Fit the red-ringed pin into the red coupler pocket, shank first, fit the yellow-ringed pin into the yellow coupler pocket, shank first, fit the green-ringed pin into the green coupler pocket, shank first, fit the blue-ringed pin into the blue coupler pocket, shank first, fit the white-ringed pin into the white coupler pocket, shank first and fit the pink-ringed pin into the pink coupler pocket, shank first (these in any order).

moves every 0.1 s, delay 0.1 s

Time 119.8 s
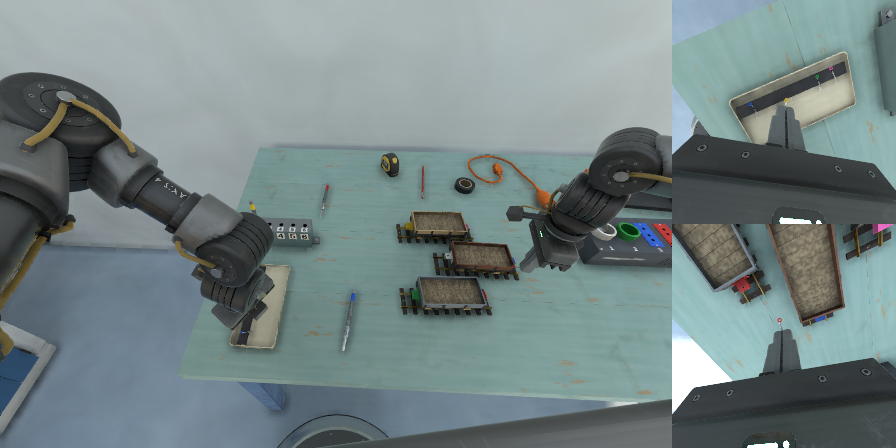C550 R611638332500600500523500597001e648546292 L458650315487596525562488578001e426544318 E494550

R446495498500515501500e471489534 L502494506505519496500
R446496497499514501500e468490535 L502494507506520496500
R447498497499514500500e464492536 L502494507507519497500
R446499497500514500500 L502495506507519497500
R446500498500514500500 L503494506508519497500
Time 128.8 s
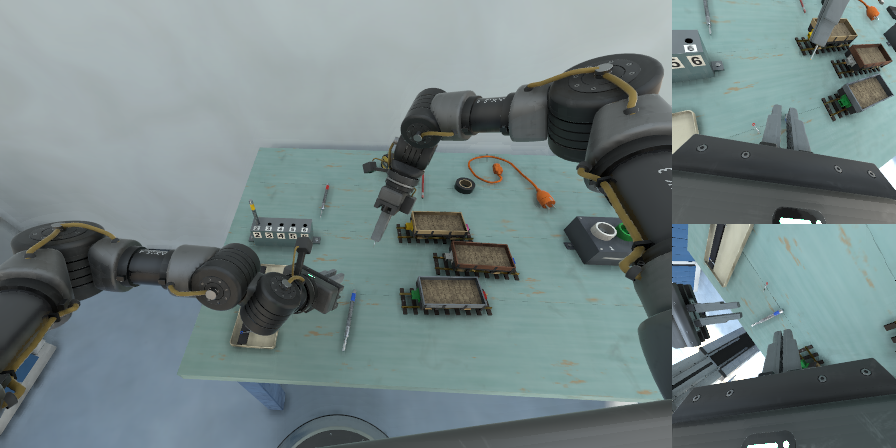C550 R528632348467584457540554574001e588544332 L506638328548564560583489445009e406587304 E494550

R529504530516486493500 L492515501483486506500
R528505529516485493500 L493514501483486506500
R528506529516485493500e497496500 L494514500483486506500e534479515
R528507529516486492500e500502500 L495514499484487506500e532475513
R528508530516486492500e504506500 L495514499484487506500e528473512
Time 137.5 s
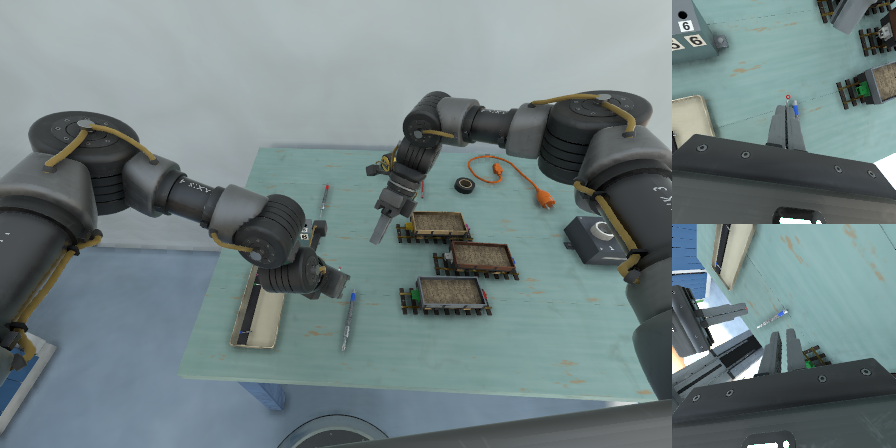C550 R526632345461580454544560567009e591554331 L506640328534584543584493446001e428555319 E494550

R475499476487512506500 L511493505511515496500e476514495
R480502480491509505500 L510495506508511497500e483512496
R487503487495505503500 L507498505505506498500
R494503493 L504499503503503499500
hold
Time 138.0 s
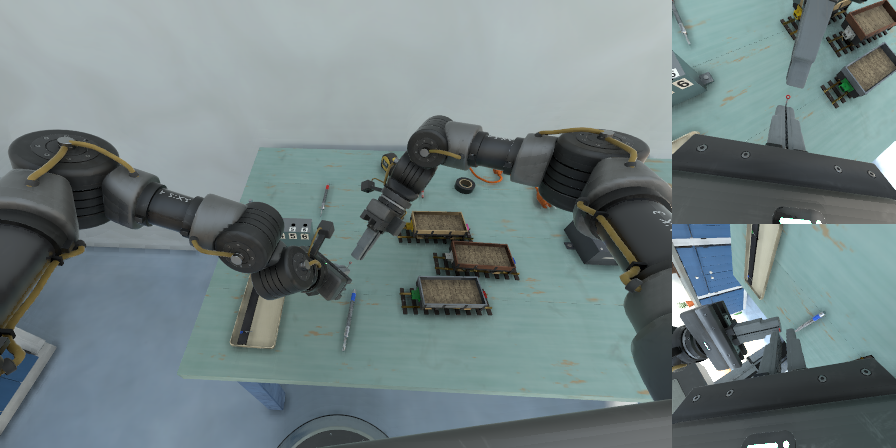C550 R517632335447568448548574548009e597565329 L510637330547575547571499430001e421559317 E494550

hold
hold
R498502497
R496504495500499499500
R496504494
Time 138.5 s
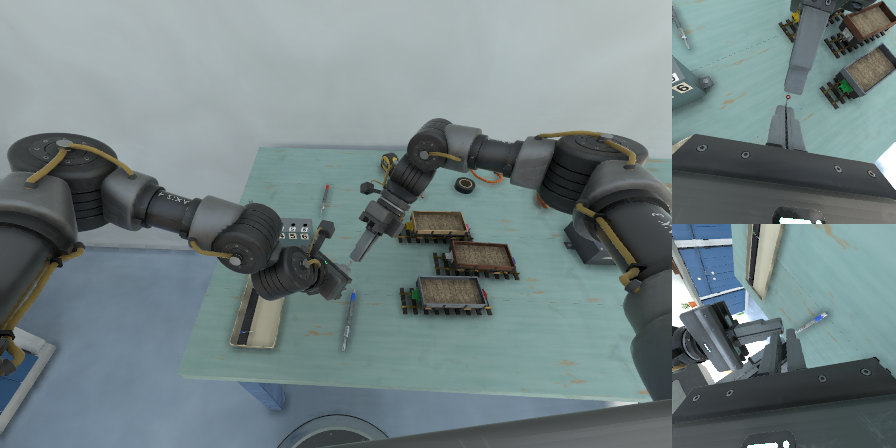C550 R516632334446567448547575547009e597566328 L511637331548574547570500429001e420560317 E494550

hold
hold
R500500500
R500500500500500500497
hold
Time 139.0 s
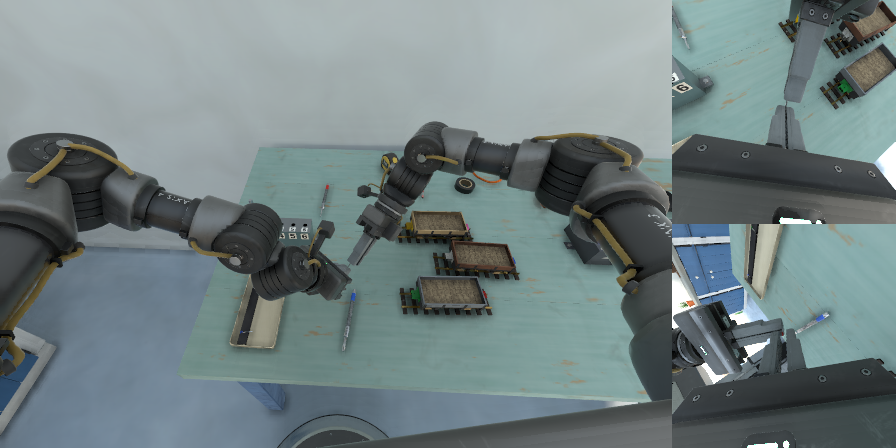C550 R514633333448567448548574547009e596567328 L510637331548574547570500429001e420560317 E494550

hold
R500500500500500500497
L500500499500500500510
L500500499500500500509
R500500500500500500507
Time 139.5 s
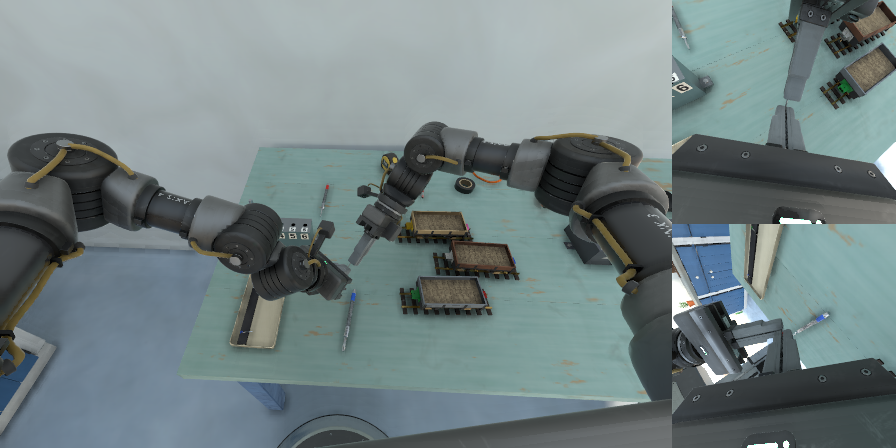C550 R514633333448567447548574547001e596567329 L511637331548574547570500429001e420560317 E494550

L500500500
R500500499500500500490
hold
R500500500500500500507
hold
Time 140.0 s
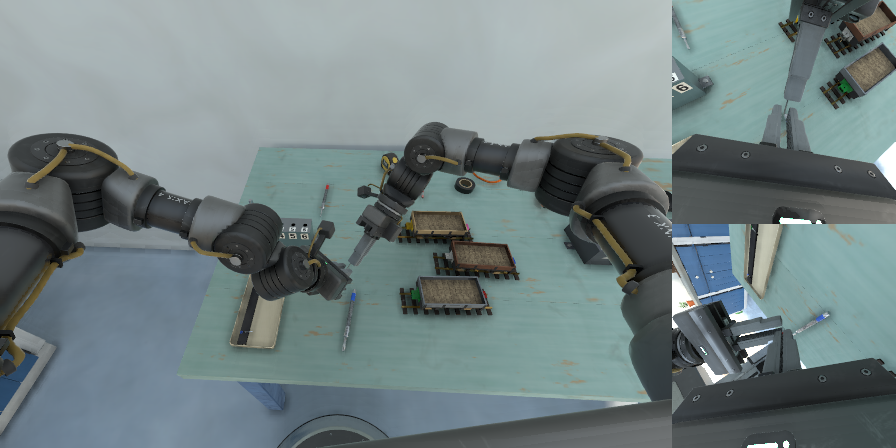C550 R514633333448567447548574547001e596567328 L511637331548574547570500429009e420560317 E494550

hold
hold
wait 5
R509496501502498500500 L496497496498498500500
R520493503504496499500 L492495493495494499500
R533492502508493497500 L488494492491489499500
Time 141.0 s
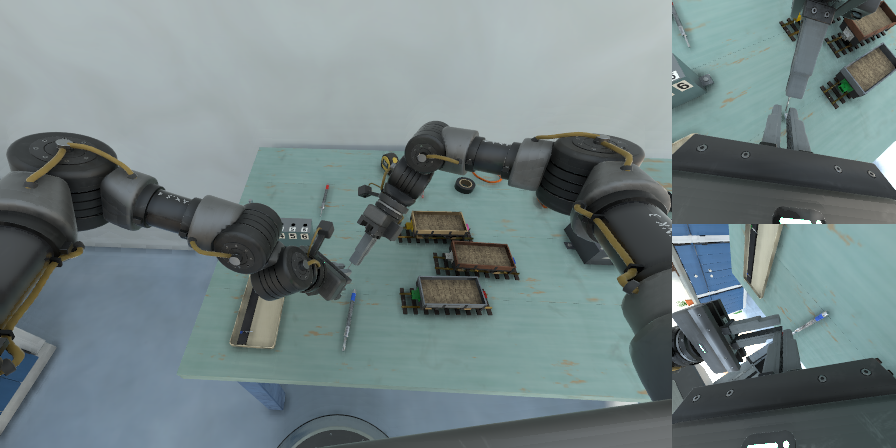C550 R516633333448568448547574549001e596566328 L510637330547575547571499430009e420560316 E494550

R542495499511490495500 L486497492489485499500
R546497496513487494500 L486499492487483499500
R548499495514486493500 L485501491487482499500
R548501494514486493500 L484501492488482499500
R548502494514487494500e527476489 L484502492488482500500
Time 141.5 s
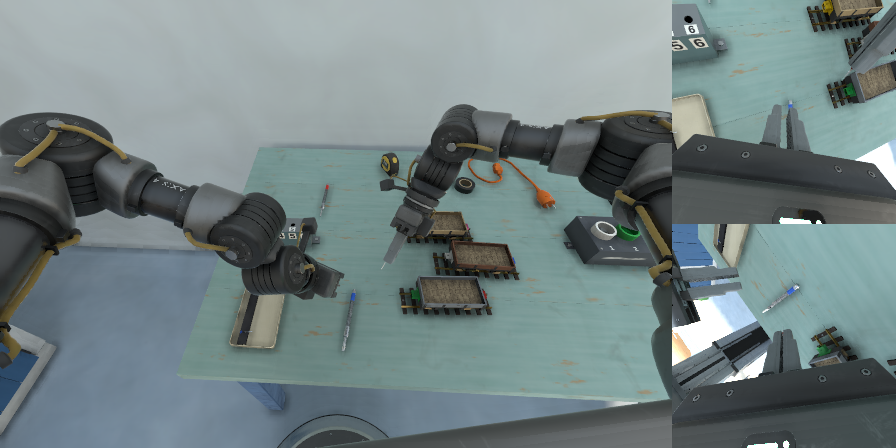C550 R534631333461579453543561567001e606557326 L504636327539581543585487448009e422554318 E494550

R548502493514487494500e527473488 L484503492488481500500
R547502493514487494500e526477486 L485503492489480500500
R547503493514487494500e527484484 L484504491490480500500
R547504493514487494500e528489482 L484504492490480500500
R546505493514487494500e528491481 L484504493490480501500
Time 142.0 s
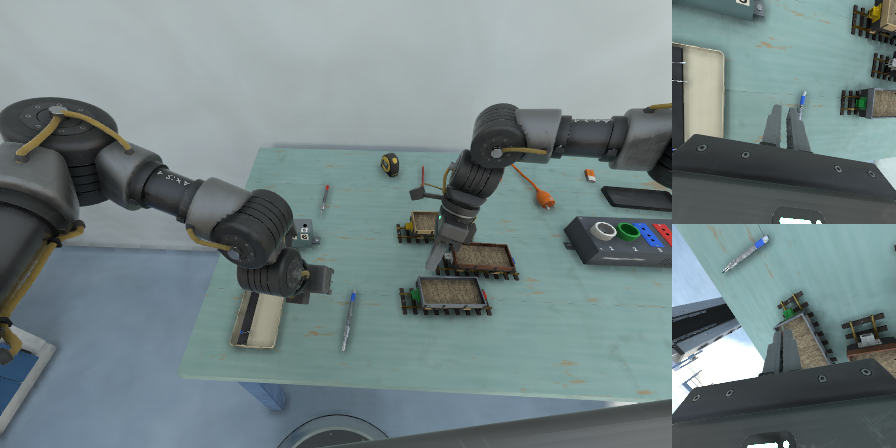C550 R558633329480593468530537588001e619547320 L496638322526589537596479483009e425550318 E494550

R546505492514486493500 L485504493490480501500
R546507492513486493500 L485505492491480501500
R546507493514487493500 L484505492492479501500e507495501
R545509493514487494500e530501473 L484505492493479502500e510495501
R543510493513488494500e528502472 L484505492493479502500e508494502
